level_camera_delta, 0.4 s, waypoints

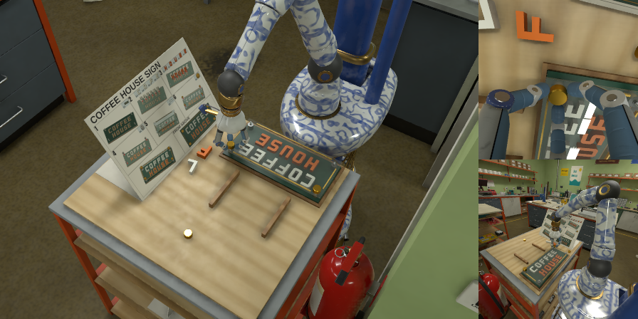R -15 1142 964, 0 100 1, 80 -1 61, 26, tips 0 -21 146, 19 11 147, -18 10 147. Base. Camera 1209, 1 79 62, 100 -1 0

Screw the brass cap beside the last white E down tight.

R500500499499527500481t500505499i494496498m508496499 B500500500
